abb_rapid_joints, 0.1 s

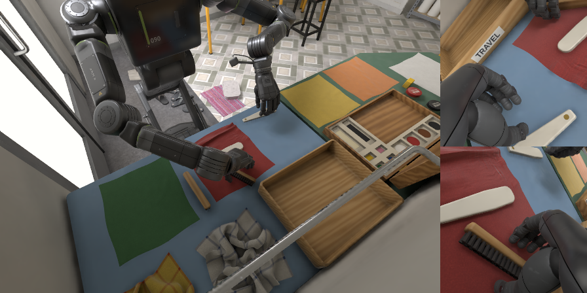R joints 66 10 -60 51 91 -79 -88, 550 -6 19, 12 6 -99, -43 90 0, 55, tips 15 12 125, 21 82 126, 4 82 125, -13 82 121, -28 84 109. L joints 35 60 -45 133 38 -74 46, 396 211 72, 0 0 -100, -97 25 0, 26, tips 15 -26 124, 21 -67 125, 4 -68 125, -13 -68 121, -27 -70 110. Torso joints 267. Base. Camera 824 -219 663, -50 28 -82, 52 85 -2
T_ROB_R: MoveAbsJ [66.5,9.8,-60.5,50.7,90.6,-78.9,-88.0], vmax, fine, tool0;
T_ROB_R: g_MoveTo 55.1;
T_ROB_R: Set_thumb [15.1,11.8,124.6];
T_ROB_R: Set_index [20.6,81.5,125.9];
T_ROB_R: Set_middle [3.8,82.3,125.1];
T_ROB_R: Set_ring [-12.6,82.2,121.1];
T_ROB_R: Set_little [-27.7,84.3,108.8];
T_ROB_L: MoveAbsJ [34.8,60.1,-45.0,133.2,38.4,-74.0,46.5], vmax, fine, tool0;
T_ROB_L: g_MoveTo 26.3;
T_ROB_L: Set_thumb [14.8,-26.3,124.4];
T_ROB_L: Set_index [20.8,-67.4,125.5];
T_ROB_L: Set_middle [3.8,-67.7,125.2];
T_ROB_L: Set_ring [-12.9,-68.4,121.3];
T_ROB_L: Set_little [-27.5,-69.6,109.5];
Set_torso [266.8];
Set_base [0.0,0.0,0.0];

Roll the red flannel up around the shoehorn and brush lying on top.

T_ROB_R: MoveAbsJ [66.5,9.7,-60.4,50.5,90.6,-79.0,-88.2], vmax, fine, tool0;
T_ROB_R: g_MoveTo 54.9;
T_ROB_R: Set_thumb [15.2,13.7,124.6];
T_ROB_R: Set_index [20.6,80.1,125.4];
T_ROB_R: Set_middle [3.9,81.5,125.9];
T_ROB_R: Set_ring [-12.5,80.8,121.1];
T_ROB_R: Set_little [-27.6,82.4,108.8];
T_ROB_L: g_MoveTo 26.1;
T_ROB_L: Set_thumb [14.9,-26.0,124.5];
T_ROB_L: Set_index [21.2,-67.3,125.5];
T_ROB_L: Set_middle [3.8,-67.2,125.1];
T_ROB_L: Set_ring [-12.9,-68.3,121.4];
T_ROB_L: Set_little [-27.4,-69.4,109.5];
Set_base [0.2,-0.2,0.0];
